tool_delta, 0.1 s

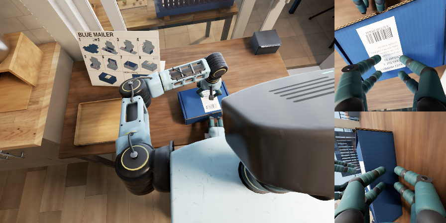R 145 817 294, 4 52 86, -2 86 -51, 16, tips 18 -16 131, 19 16 131, -19 16 131, -19 -17 131. L 120 748 418, -1 100 6, -99 -2 10, 34, tips 18 25 131, 19 -25 131, -19 -25 131, -19 25 131. Base. Camera 859, -9 91 40, 100 10 0

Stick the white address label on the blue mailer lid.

R510496501503482490501t500500500i500500500m500500500r500497501 L503496503500503476501t500500500i500500500m500500500r500500500 B500500500
